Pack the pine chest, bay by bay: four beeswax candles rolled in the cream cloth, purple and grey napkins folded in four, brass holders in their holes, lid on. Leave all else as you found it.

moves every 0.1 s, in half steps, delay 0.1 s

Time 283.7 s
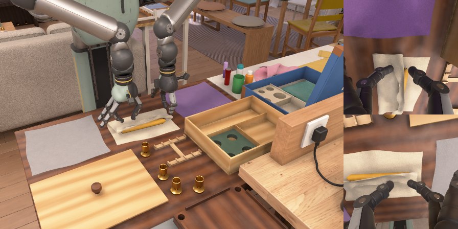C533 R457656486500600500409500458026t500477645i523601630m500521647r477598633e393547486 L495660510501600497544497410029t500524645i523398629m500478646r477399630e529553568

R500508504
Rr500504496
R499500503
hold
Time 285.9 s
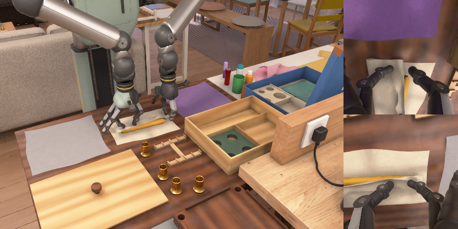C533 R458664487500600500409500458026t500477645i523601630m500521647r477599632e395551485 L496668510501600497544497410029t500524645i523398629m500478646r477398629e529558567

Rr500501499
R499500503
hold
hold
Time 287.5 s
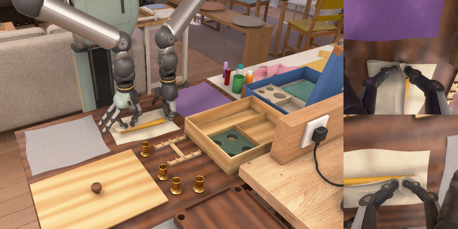C533 R458664488500600500409500458007t500487645i523601630m500511647r477602629e395551485 L496669510501600497544497410010t500515645i523398629m500488646r477398629e529559566

Rt500506500m500495500 Lt500495500m500505500
Rt500506500m500494500 Lm500505500
Rt500506499m500494499 Lt500495500m500505500
R498500501t500503499m500496499 Lt500495500m500506500
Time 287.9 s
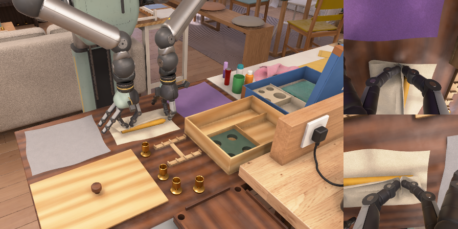C533 R458664488500600500409500458000t500490646i523601630m500508648r477602629e395551485 L496669510501600497544497410000t500511645i523398629m500493647r477398629e529559566

Rt500509496i500500499m500488495r500498501 Lm500507499
Rt500514494i500497503m500481491r500494505 Lt500497499m500504498
Rt500517492i500494505m500477488r500494505 Lt500491496i500501502m500512494r500502502
Ri500493505r500494505 Lt500486494i500504503m500519490r500505504
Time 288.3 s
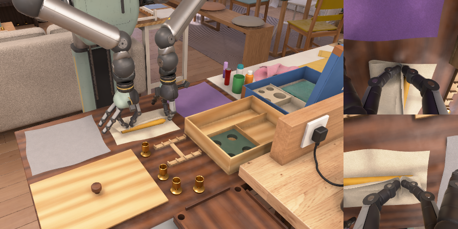C533 R458664487500600500409500458000t500490646i523599632m500508648r477600631e395551485 L496669510501600497544497410000t500511646i523398629m500494648r477398629e529559566

Ri500493505r500494505 Lt500484492i500506505m500524487r500506505
Ri500493505m500477488r500493505 Li500506505r500506505
Ri500493504r500493504 Li500506505r500506505
Ri500493504r500493504 L498498505i500506505r500507505
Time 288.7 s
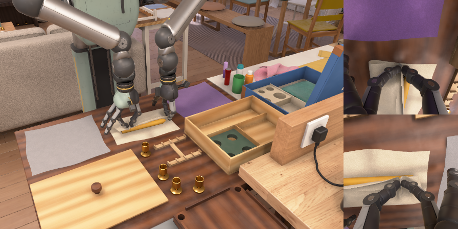C533 R458664487500600500409500458000t500491646i523591638m500508648r477593637e395551485 L496669510501600497544497410000t500510646i523403633m500494648r477403633e529559566

Rr500493504 L497498508i500507505r500507505
Ri500494503r500493504 L496498509i500507504r500507504
Ri500494503r500493504 L496500509i500507504r500507504
Rr500494503 L496500509i500507504r500507504
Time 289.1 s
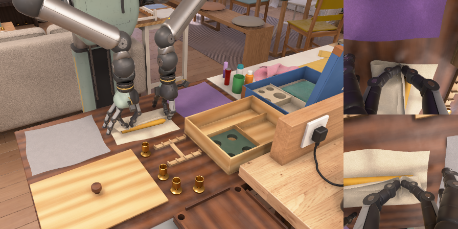C533 R458664487500600500409500458000t500491646i523584642m500508648r477585642e395551485 L495669511501600497544497410000t500510646i523410639m500494648r477410639e530559567

Ri500496502 L496500509i500507504r500507504
Ri500497501r500497501 L497498508i500507504r500507504
L499498507i500506503
hold
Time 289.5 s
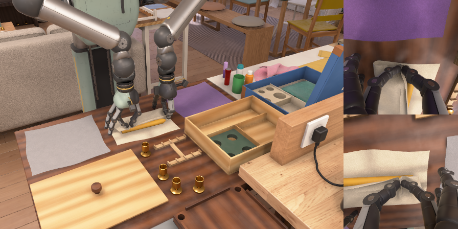C533 R458664487500600500409500458000t500491646i523579645m500507648r477579645e395551485 L495669513501600497544497410000t500510646i523418643m500494648r477418644e530559567

L499500503
Lr500501500
Li500501500
Lr500501500
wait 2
L499498503
R497498504 L499496503
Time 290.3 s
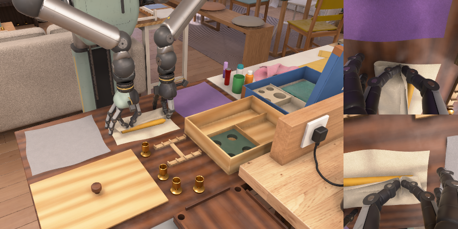C533 R458664487500600500409500458000t500491646i523577645m500507648r477578645e395551485 L495669513501600497544497410000t500510646i523423645m500494648r477423645e530559567

R496492505 L499490503
R496486506 L499486503
R496478509 L499480503503498501500
R493474513 L498474505e494480501
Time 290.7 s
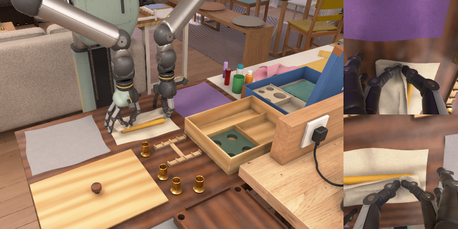C533 R457662488500600500409500458000t500491646i523577645m500508648r477578645e395550485 L495667513501600497544497410000t500510646i523422645m500494648r477423645e530558568

R490474516 L498468505e495478503
R490476521 L496468506503502501500
R488482524 L494472510
R487488527 L494474514503500501500
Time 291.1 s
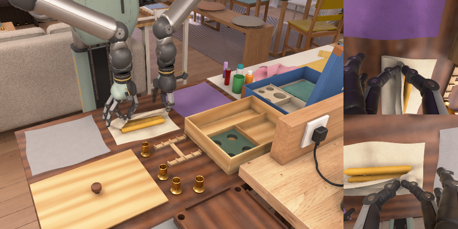C533 R455657492500600500409500458000t500491646i523577645m500508648r477578645e392547486 L494661514501600499544499410000t500510646i523422645m500494648r477423645e530553569

R485490528 L490478521
R483492529 L488484524
R484494531 L487488527
R484496531 L487490527
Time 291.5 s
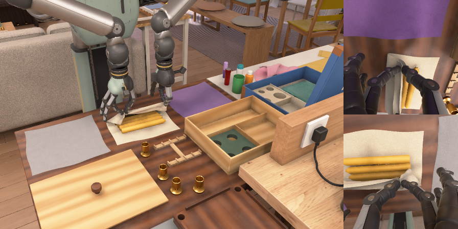C533 R452655498500600500409500458000t500491646i523577645m500508648r477578645e390545486 L492657518500600500544500410000t500510646i523422645m500494648r477423645e531550571

R484498531 L487492527
R483498529e499494503 L486494530
R485500528 L486498530
R486502530 L485500528
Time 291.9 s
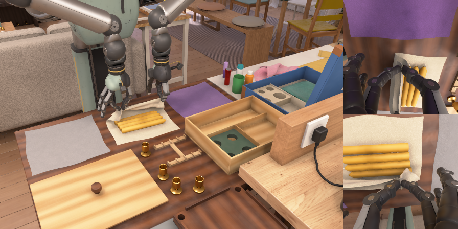C533 R449655504500600500409500458000t500491646i523577645m500508648r477578645e388544486 L489656524500600500544500410000t500510646i523422645m500494648r477423645e532549573

R484506531 L487502527
R485508528 L487506527
R485510528 L488508529
R485512528 L488510529
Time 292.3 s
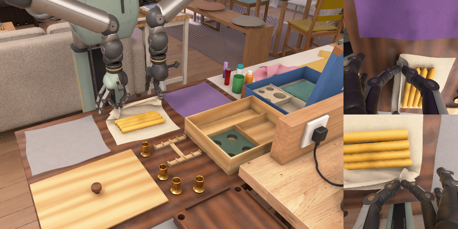C533 R446657510500600500409500458000t500491646i523577645m500508648r477578645e388545486 L486657530501600500544500410000t500510646i523422645m500494648r477423645e534550574

R485512528 L487512527
R485512528 L489514526e502504499
R487514527 L489514526
R489516526 L489514523
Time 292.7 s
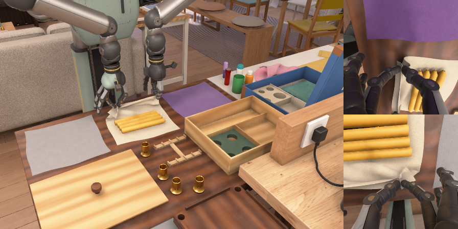C533 R443660515500600500409500457000t500491646i523577645m500508648r477578645e389547485 L483660535500600500544500410000t500510646i523422645m500494648r477423645e534551574

R486518525 L489518523
R488518524 L491520522
R489518522 L492520520
R490518521 L491520518
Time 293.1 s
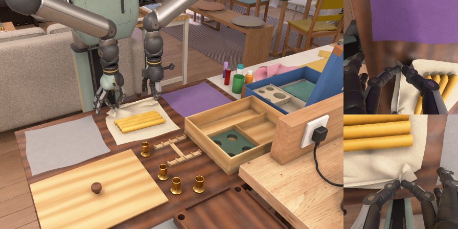C533 R441663520500600500409500458000t500491646i523577645m500508648r477578645e391550485 L482663539500600500544500410000t500510646i523422645m500494648r477423645e534553573

R492516515 L494514514
R493512513 L496510511
R496506509 L496506506
R497502504 L497502504
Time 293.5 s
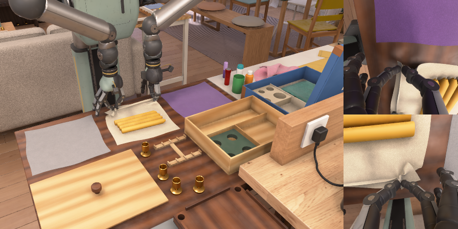C533 R439667523500600500409500457000t500491646i523577645m500508648r477578645e393553484 L480667542500600500544500410000t500510646i523422645m500494648r477423645e535556572

L499500503
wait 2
R499498503
R497500504 L500500504
R496504506 L498502505
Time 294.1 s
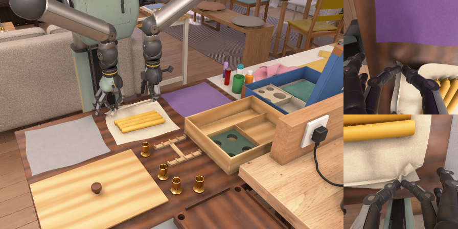C533 R439667523500600500409500458000t500491646i523577645m500508648r477578645e393553484 L480668543500600500544500410000t500510646i523422645m500494648r477423645e534556572

R496506509 L497506508
R494506510e504500500 L497506508
R493506508 L497506508
L497504508
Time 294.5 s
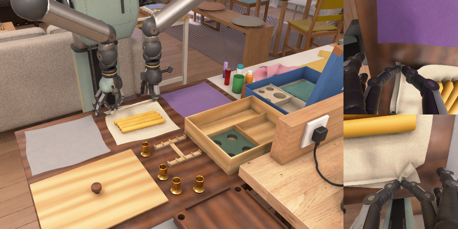C533 R438669525500600500409500457000t500491646i523577645m500507648r477578645e394554484 L479669544500600500544500410000t500510646i523422645m500494648r477423645e535557572

R497500504
R497500504
R499500503
hold
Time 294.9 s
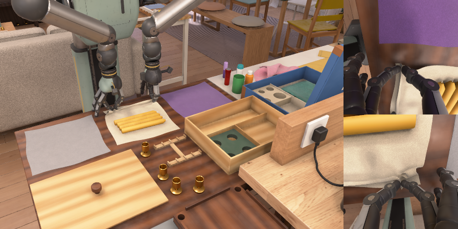C533 R438669525500600500410500457000t500491646i523577645m500507648r477578645e395554485 L479669544500600500544500410000t500510646i523422645m500494648r477423645e535558572

hold
Rt500516492 Lm500523488
Rt500509495i500507497m500486492r500506497 L499500503t500491495i500493497m500514492r500493497
Rt500496498i500514492m500502497r500517491 Lt500503498i500483491m500498497r500484491
Rt500487499i500521487m500513499r500518489 Lt500512499i500481489m500486499
Rt500485499m500515499r500516489 Lt500514500i500485490m500484500r500484490
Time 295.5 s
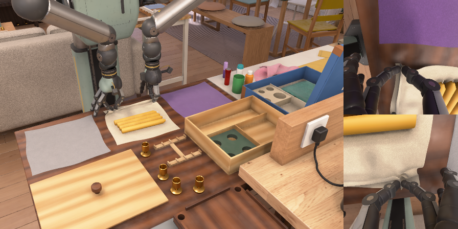C533 R438669525500600500409500457000t500491645i523583643m500508647r477584642e395554485 L479670544500600500544500410000t500510645i523416642m500493647r477417643e535558572

Rt500487500i500511492r500510492 Li500490492m500485501r500488491
Rt500493500i500507495m500506500r500508494 Lt500506500i500493494m500493500r500490492
Rt500498500 Lm500498500
hold
